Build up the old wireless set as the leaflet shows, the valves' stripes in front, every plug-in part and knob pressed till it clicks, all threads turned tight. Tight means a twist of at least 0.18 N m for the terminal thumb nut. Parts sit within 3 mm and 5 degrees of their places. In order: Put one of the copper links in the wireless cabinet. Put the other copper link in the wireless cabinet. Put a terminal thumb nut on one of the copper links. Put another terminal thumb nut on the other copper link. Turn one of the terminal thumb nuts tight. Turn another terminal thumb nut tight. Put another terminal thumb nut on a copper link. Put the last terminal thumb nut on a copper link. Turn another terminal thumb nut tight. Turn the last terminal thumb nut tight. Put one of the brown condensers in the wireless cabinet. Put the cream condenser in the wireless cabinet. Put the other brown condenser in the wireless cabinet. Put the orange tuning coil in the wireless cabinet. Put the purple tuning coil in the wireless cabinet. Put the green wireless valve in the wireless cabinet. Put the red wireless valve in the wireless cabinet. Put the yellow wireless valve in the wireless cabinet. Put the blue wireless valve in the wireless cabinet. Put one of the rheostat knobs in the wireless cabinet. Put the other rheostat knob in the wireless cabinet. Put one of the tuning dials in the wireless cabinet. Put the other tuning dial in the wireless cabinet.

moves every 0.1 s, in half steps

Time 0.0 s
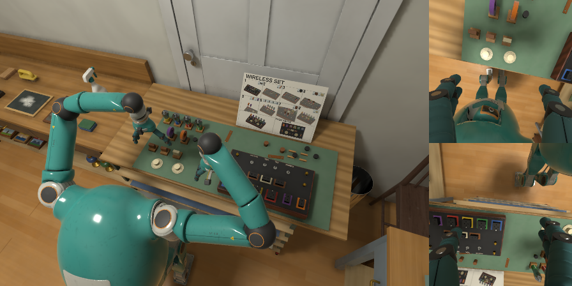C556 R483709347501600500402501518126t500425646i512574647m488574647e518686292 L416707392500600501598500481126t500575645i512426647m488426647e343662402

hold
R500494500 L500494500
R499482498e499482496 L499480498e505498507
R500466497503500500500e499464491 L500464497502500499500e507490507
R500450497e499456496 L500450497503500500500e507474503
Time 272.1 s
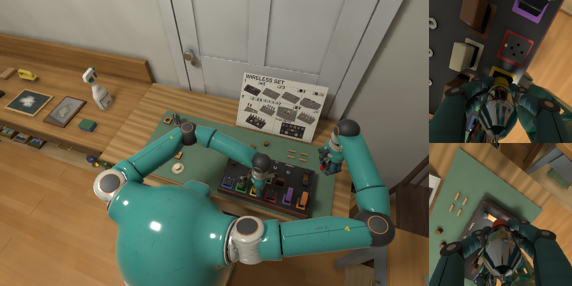C556 R591720363500600499529500404023t500478645i512519647m488518647e590669290 L526753354501600502498502400021t500520644i512483645m488481645e458685385

L498528501
L501500502
hold
hold
hold
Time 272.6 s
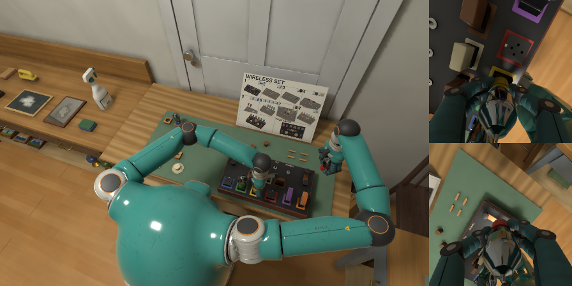C556 R591720363500600500529500404023t500478645i512519647m488518647e590669290 L526753354500600502498502400021t500520644i512483645m488480646e458685385

R500500500
hold
L498502501t500477491i500517494m500519494
Lt500492497i500506498m500507498
Lt500501500i500499500m500499500
L498500501t500502500i500498500m500498500
Lt500502500i500497500m500497500
Lt500503500i500496500m500496500
R496500500500494500500 L500498500t500512500i500486500m500489500
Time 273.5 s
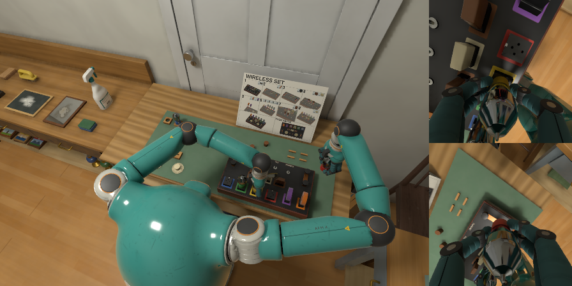C556 R591721364500600499529500404023t500478645i512519647m488518647e590669289 L526753355500600502498502400029t500524645i512479646m488477646e458685385

R474500495500466500500 L500482500t500513501
R453502488500436500500 L500462500t500509501i500490501m500492501
R441502484500420500500 L499440498
R441504484500416500500 L497426499
R441504484500414500500 L483418506m500499500
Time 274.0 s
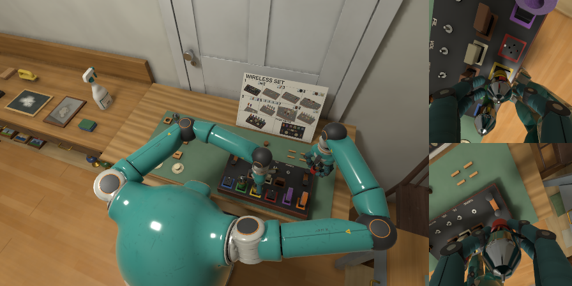C556 R580721361500600500576500435023t500478645i512519647m488518647e590668287 L526741355501600502498502400052t500535646i512466647m488467647e458678385

R439506485500414500500 L463420516
R439508486498416501500 L430442530
R439510485498414501500 L400468542498500501500
R439512486499414503500e501500502 L386484549
R441514486501416502500e500500504 L384490550
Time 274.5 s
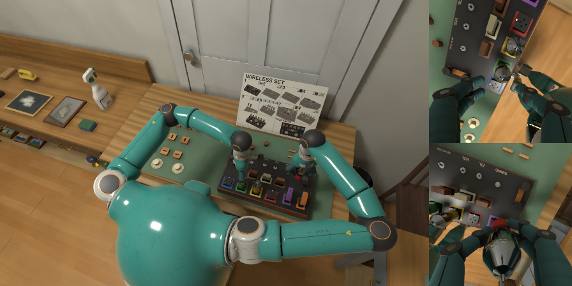C556 R563723356501600500600499509023t500478645i512519647m488518647e590669287 L506728363501600502498502400052t500535646i512466647m488466647e439671399

R441520486501416502500e501506508 L383494548
R443524485498416501500e502512516 L383496548
R446528486498414501500 L382496549
R448534487500414500500 L385498547496500501500
R453540488501414502500 L383498548
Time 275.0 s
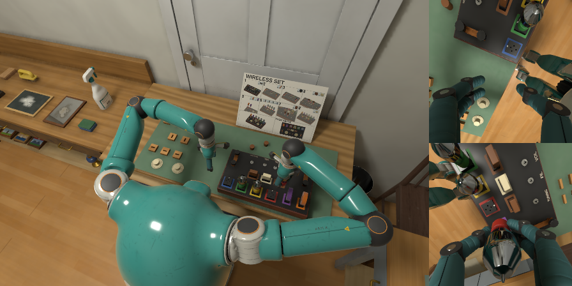C556 R548730352501600500563500578023t500478645i512519647m488518647e590672291 L475726377501600501498501400052t500535646i512466647m488466647e406671409

R460546489499416503500 L385500547
R469552492500414500500 L389500546
R478556493500416500500 L395500544
R488554496500434500500 L410500538
R495548498500454500500e500518506 L420500532
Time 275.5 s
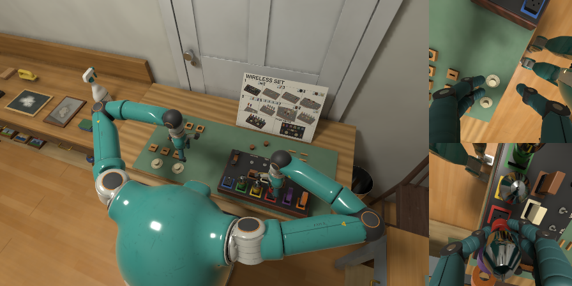C556 R541744350500600500493500600023t500478645i512519647m488518647e591681295 L446726389501600501498501400052t500535646i512466647m488466647e372672405

R500528500500474500500 L437500526498500501500
R500508500 L454500519
L476500511
L493500503
hold
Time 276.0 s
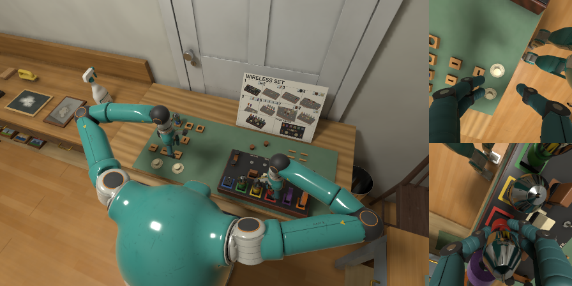C556 R540748350500600500482500598023t500478645i512519647m488518647e591682295 L436726393501600500498500400052t500535646i512466647m488466647e360671399

hold
R502500499
R504502499503500501500
R503506497504500500500
R502508495t500511496m500490496
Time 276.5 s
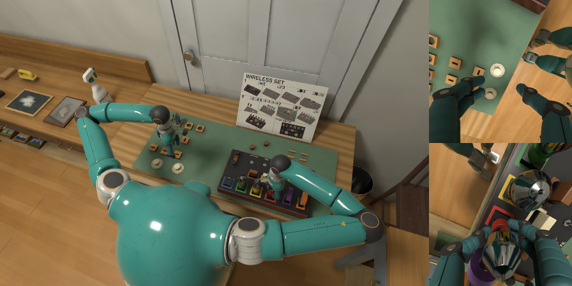C556 R541748350500600502482498598023t500478645i512519647m488518647e591681294 L436726393501600500498500400052t500535646i512466647m488466647e360671399

R501510497
R500508500
R500508500
R500510500
R500510500
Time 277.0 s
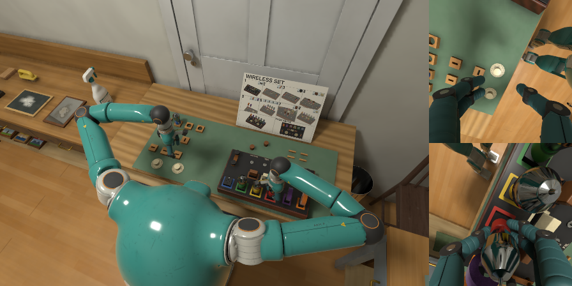C556 R541750350500600502482498598023t500478645i512518646m488518646e591682293 L436726393501600500498500400052t500535646i512466647m488466647e360671399

hold
hold
Ri500491497 L501500502
R500500500 L500500500
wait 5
Rt500515495i500489497m500489496
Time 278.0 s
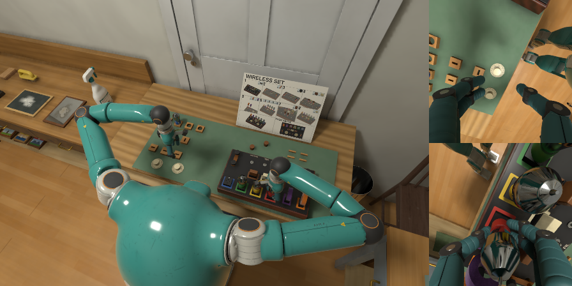C556 R541750350500600502482498598023t500478645i512518646m488518646e591682293 L436726393501600500498500400052t500536646i512466647m488466647e360671399

R502506499t500524490i500482493m500482493
R502510499t500530485i500477490m500478490
R500514500m500477490
R500516500t500529486
R502518499i500476490
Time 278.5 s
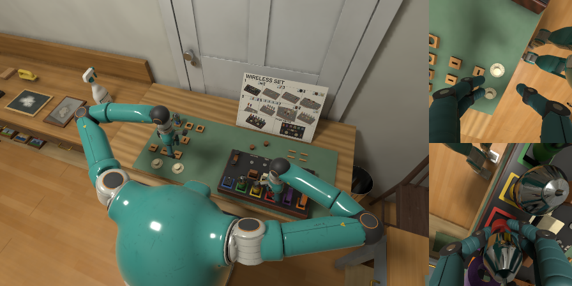C556 R541752350500600502482498598021t500479644i512518646m488518646e591683293 L435726393501600500498500400052t500535646i512466647m488466647e360671399

R502520499
R502522499
R503524501
R503524501
R503528501
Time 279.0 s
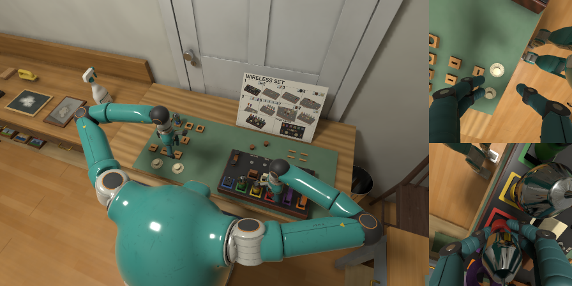C556 R541753350500600503482497598021t500479644i512517646m488517645e591684293 L435726393501600500498500400052t500536646i512466647m488466647e360671399

R503500501
hold
hold
hold
hold
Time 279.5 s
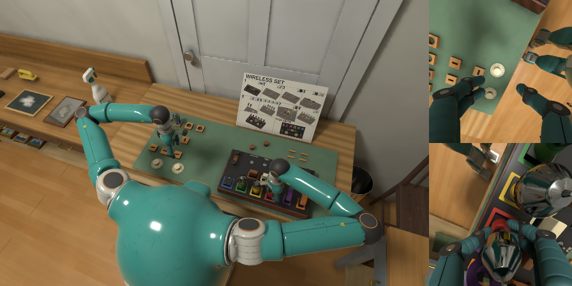C556 R541753350500600502482498598021t500479644i512518646m488517646e591684294 L435726393501600500498500400052t500536646i512466647m488466647e360671399

hold
Rt500517494i500486495m500487496 L496502529500472500500
Rt500502500i500499500m500499500 L491502557500442500500
R503500501t500499500i500501500m500501500 L489502573500426500500
Rt500498500i500502500m500502500 L489502579500418500500
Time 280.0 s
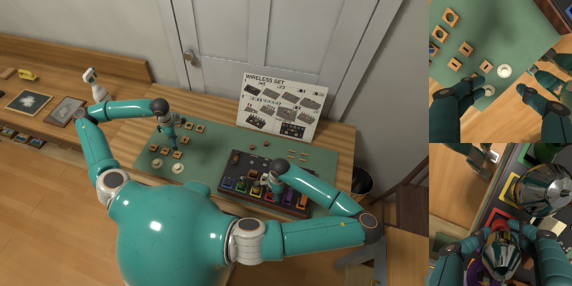C556 R541753350500600502482498598025t500477645i512519647m488519646e591684294 L434726405501600500540500408052t500536646i512466647m488466647e359671398

Rt500497500i500503500m500503500 L487502584501414502500
R502498499t500493500i500510500m500509500 L487502584501414502500
R500482500t500487500i500515499m500514500 L489504583500414500500e510496505
R498462501t500491501i500512500m500511501 L489506583500414500500
R498444501t500496501i500506500m500507500 L486506582501416502500
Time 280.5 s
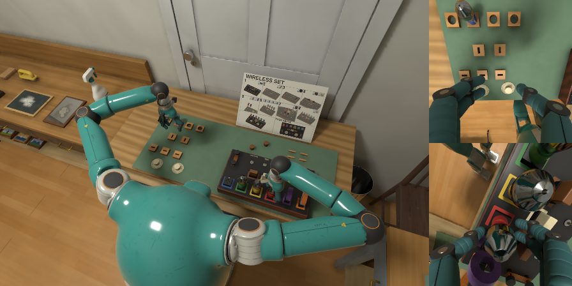C556 R541747350500600502482498598050t500465645i512533646m488531647e591682293 L430727428500600499594499466052t500536646i512466647m488466647e360672399

R500430500500502500500 L486510582501414502500
R500418500500514500500m500501500 L488510581502416499500
R504418500498528501500 L488512581502416499500
R519432499496550501500 L486514582501414502500
R534452500496570501500 L486516582501414502500
